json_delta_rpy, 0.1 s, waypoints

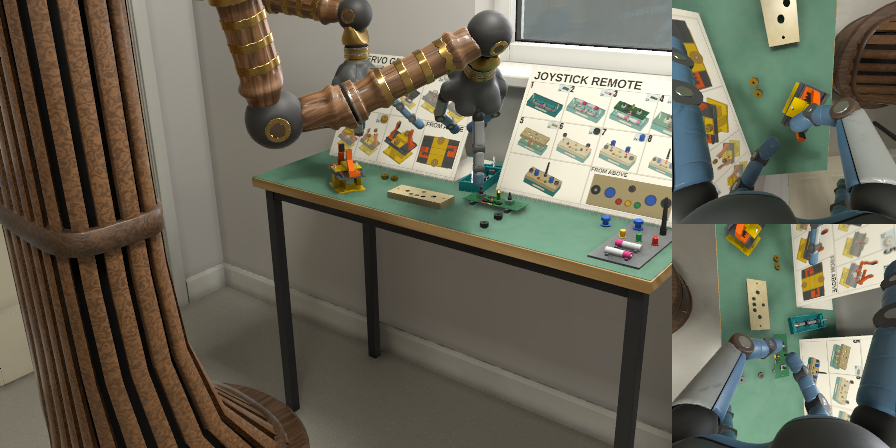R 622 -305 198, 38 51 -77, 80 -60 0, 14, tips 0 -17 178, 146 0 157, 0 17 179, -146 0 158. L 627 17 132, 0 0 -100, -74 -67 0, 29, tips 0 25 163, 145 0 159, 0 -24 163, -146 0 157. Base. Camera -637 -1315 629, 61 70 -37, 74 -67 -6

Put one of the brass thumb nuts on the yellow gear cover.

{"right": {"position": {"x": -0.5, "y": 0.0, "z": 0.2}, "rotation": {"roll": 0.0, "pitch": -0.3, "yaw": 0.0}, "thumb": {"thumb_x": 0.0, "thumb_y": 0.5, "thumb_z": 0.3}, "index": {"index_x": -0.6, "index_y": 0.0, "index_z": -0.3}, "middle": {"middle_x": 0.0, "middle_y": -0.5, "middle_z": 0.2}, "ring": {"ring_x": -0.1, "ring_y": 0.0, "ring_z": -0.2}}, "left": {"position": {"x": 49.6, "y": -17.8, "z": -42.2}, "rotation": {"roll": 0.0, "pitch": -0.1, "yaw": -16.3}, "grip": 0.14, "thumb": {"thumb_x": 0.0, "thumb_y": 0.7, "thumb_z": -0.6}, "index": {"index_x": 2.3, "index_y": 0.0, "index_z": -1.6}, "middle": {"middle_x": 0.0, "middle_y": -0.1, "middle_z": 0.4}, "ring": {"ring_x": -0.1, "ring_y": 0.0, "ring_z": 0.4}}, "base": {"forward": -0.4, "left": -0.2, "turn_left": 0.0}}
